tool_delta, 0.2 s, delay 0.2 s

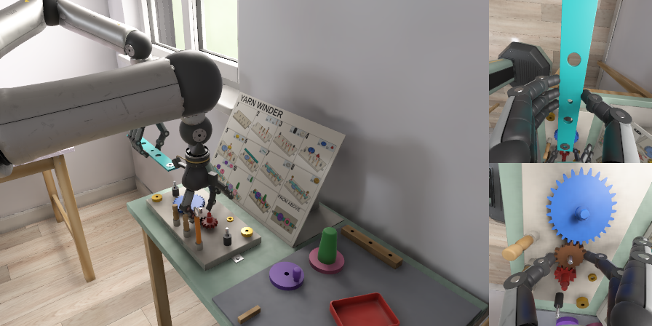R -117 577 813, -1 100 0, 60 0 80, 42, tips 0 -33 145, 23 95 136, 0 28 146, -23 96 135. L -295 507 1052, -4 100 -3, 80 5 60, 30, tips 0 24 145, 23 -23 146, 0 -23 146, -23 -24 146. Base. Camera 1422, 0 47 88, 100 1 0

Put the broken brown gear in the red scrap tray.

R500501458500500500484t500512498i500491506m500485497r500489507 L500500500500500500485t500476491i500513496m500514495r500514496 B500500500
